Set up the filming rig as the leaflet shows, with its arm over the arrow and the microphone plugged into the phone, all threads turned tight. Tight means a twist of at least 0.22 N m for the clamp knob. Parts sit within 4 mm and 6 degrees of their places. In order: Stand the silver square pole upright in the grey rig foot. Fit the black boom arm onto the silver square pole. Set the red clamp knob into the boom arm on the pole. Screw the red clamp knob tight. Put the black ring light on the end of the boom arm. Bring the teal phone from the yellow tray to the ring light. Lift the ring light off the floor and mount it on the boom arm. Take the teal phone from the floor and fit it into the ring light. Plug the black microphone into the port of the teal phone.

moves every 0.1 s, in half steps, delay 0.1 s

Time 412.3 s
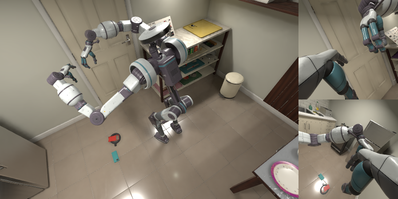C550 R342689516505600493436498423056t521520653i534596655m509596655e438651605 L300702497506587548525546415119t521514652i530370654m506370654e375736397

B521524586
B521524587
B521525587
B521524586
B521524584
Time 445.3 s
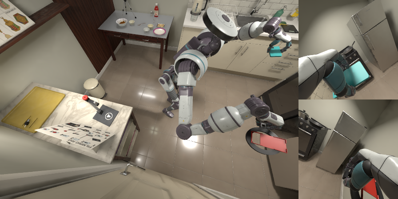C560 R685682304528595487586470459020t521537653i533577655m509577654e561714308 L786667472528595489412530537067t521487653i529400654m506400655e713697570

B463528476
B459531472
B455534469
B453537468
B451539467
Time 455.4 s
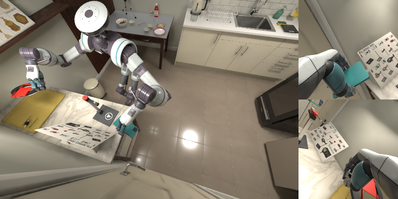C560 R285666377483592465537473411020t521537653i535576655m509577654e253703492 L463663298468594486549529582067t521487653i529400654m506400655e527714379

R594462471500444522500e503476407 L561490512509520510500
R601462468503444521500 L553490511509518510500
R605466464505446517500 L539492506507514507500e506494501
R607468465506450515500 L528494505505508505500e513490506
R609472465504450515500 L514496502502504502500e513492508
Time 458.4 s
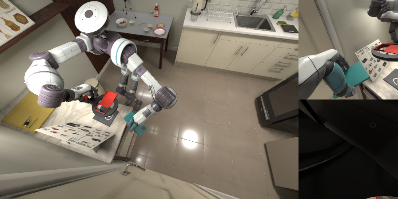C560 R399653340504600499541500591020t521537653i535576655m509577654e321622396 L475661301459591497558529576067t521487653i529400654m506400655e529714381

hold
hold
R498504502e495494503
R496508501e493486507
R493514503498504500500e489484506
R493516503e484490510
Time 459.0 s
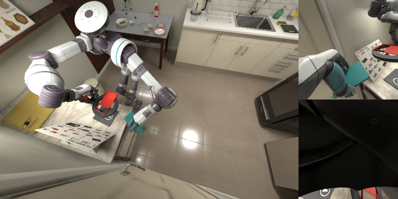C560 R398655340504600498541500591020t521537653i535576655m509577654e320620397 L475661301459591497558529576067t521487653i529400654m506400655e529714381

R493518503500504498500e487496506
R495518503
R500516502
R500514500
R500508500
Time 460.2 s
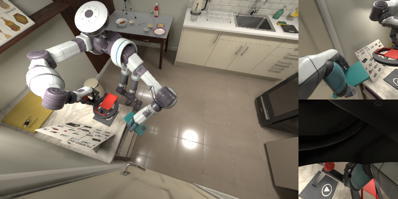C560 R397660341504600498543500590020t522537653i535576655m509577654e317621397 L475661301459591497558529576067t521487653i529400654m506400655e529714381

R500504500
R500510500
R500518502
R500520502
R500518500
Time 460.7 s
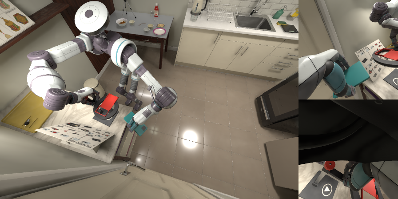C560 R397663341504600498543500590020t522537653i535576656m510577654e316624397 L475661301459591497558529576067t520487653i529400654m506400655e529714381

R500512500
hold
hold
R498504500
hold
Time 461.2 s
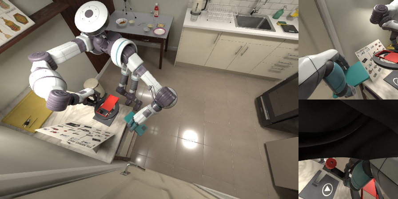C560 R398665341504600498543500590020t522537653i535576655m510577654e316625397 L476661301459591497558529576067t521487653i529400654m506400655e529714381

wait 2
Rt503517495i498491497m499492496
Rt499500500i500499500m500499500
Rt500499500i500501500m500501500
hold
Rt501500500i500501500m500501500
Ri500501500m500501500
Rt501496500i500505500m500505500
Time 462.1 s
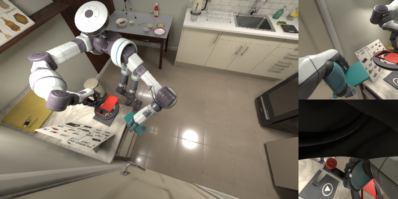C560 R397666341505600498543500590025t521534653i535578656m510579654e316625397 L475661301459591497558529576067t521487653i529400654m506400655e529714381

Rt500493500i500512499m500510500
Rt500493500i499510499
Rt500497500i499505499m499504500
Rt500501500i499500500
hold
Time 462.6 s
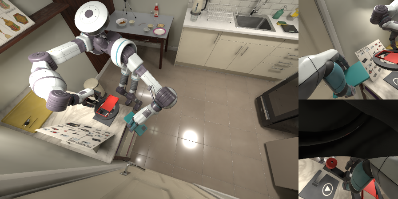C560 R397666341505600498543500590040t522527653i534588655m509588654e316625397 L475661301459591497558529576067t521487653i529400654m506400655e529714381

R500496500
R500488500i500499500e504484503
R498474502500502500500t500496500i500503500m500503501
R493458503500506498500t500493500i500507500m500507501
R488450502501512492500t500497500i500503500m500503500
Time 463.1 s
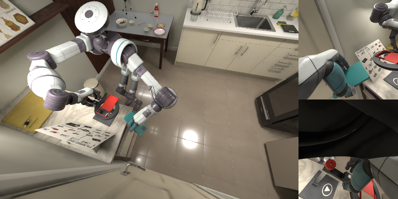C560 R397661341505600498545499589045t522526653i534591655m509590655e316622398 L476661301459591497558529576067t520487653i529400654m506400655e529714381

R479454503503522484500t500496500i500504500m500504500e458496520
R471464503506532477500t500494500i500505500m500505500e434510530 L496494499
R465472502507540469500t500491500i500509500m500509500e415526539 L492482499
R461478504510544465500t500489500i500510500m500511500e402562541 L484468499
R457480505512546463500t500489500i500511500m500511500e404582543 L476452498
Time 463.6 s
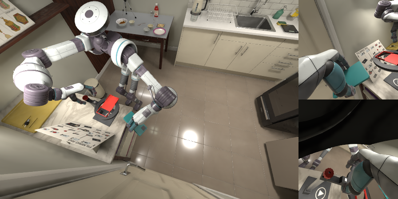C560 R391651342526597498568483572065t521516653i534601655m509601655e298627406 L474658301459591497558529576067t520487653i529400654m506400655e529711379

R454484507516544462500t500488500i500511500m500511500e407604550 L466438498502498500500
R448484508520544463500t500490500i500509500m500509500e414612553 L455424501
R444486509522542463500e426628555 L447418503502496502500
R438486510525542461500e440644555 L440420506503492507500
R431488511527540462500e457652554 L433424511505490509500
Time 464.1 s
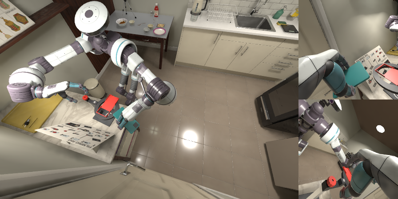C560 R379646344554584498579450536090t521503653i534613655m509613655e278656418 L462639301457590497555528578067t520487653i529400654m506400655e534693372

R427492510530538462500e466648559 L429430515507488509500
R425494512532536463500e467622568 L424434516507486509500
R421494513534534463500e475610569 L422440518507486509500
R417492515535530461500e478598571 L417444523507488509500
R415498514537528461500e484596572 L415450525507488509500
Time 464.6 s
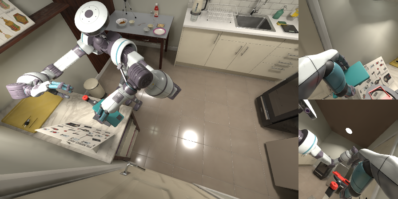C560 R360643347578563499562422493091t521502653i534613655m509613655e269687436 L441622305452588498544526586067t520487653i529400654m506400655e540669370

R415498512540526464500e493594570 L413454526506488511500
R415500514542524464500e497586570 L410458528506488511500
R415500514543522462500e499576569 L410464530507490509500
R414500516543518462500e497564568 L408466532507490509500
R417502515545514463500e500558563 L405472533507490509500
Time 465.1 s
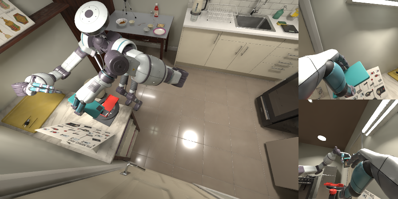C560 R338641350594535499530418451091t521502653i534613655m509613655e267707454 L417611312446584498533523592067t520487653i529400654m506400655e545634376

R419502513544512465500e500546561 L405476533507490507500
R423504512546510465500e501542557 L405480533507490507500
R427502512546506465500e499534555 L405482535507490509500
R431502513548504465500e500528551 L405488537507490509500
R435500512546500465500e496520548 L406490539507490509500e446400507
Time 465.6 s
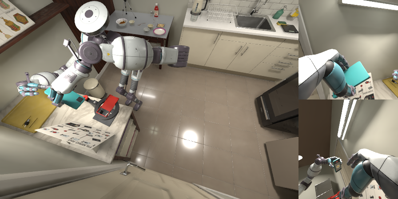C560 R318640353600504500502443418091t521502653i534613655m509613655e267716469 L392606320441581498523519596067t520487653i529400654m506400655e536600382

R442502511546498465500e490508549 L406494541509492508500
R446502509546494465500e493508543 L404498539509492508500
R452498510546492465500e492504537 L404502539507490507500
R458502509546488465500e497508530 L408508542509490508500
R464498508544486465500e492498527 L410510544509490508500
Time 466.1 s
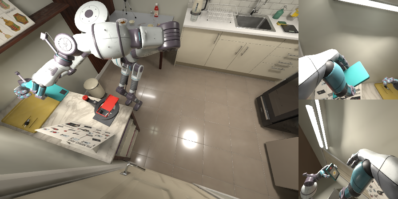C560 R304639356596472501496483401091t521502653i534613655m509613655e265718479 L366606331436577499514512598067t520487653i529400654m506400655e518575384

R468498507544484467500e493498521 L410514544509490510500
R472496508539482470500e495500515 L412520544509490510500e416450490
R474490508535482473500e496496510 L414526545511490508500e420482457
R481488505526486480500e499498504 L416532543513490508500e422506433
R488490502516492488500e502504498 L420540542513488510500e419520424
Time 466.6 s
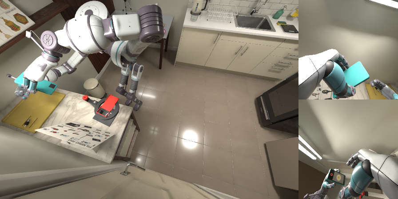C560 R296636358586448501511517402091t521502653i534613655m509613655e263718483 L342612343431572500503504600067t520487653i529400654m506400655e496565377

R492492501507496493500e503504496 L424544544514488510500e418528422
Re500500498 L429550547516488513500e416538421
R500498502500500500500 L435558548518486513500e416548419
L444564544518486513500e416562417
L455562539518488513500e426558433
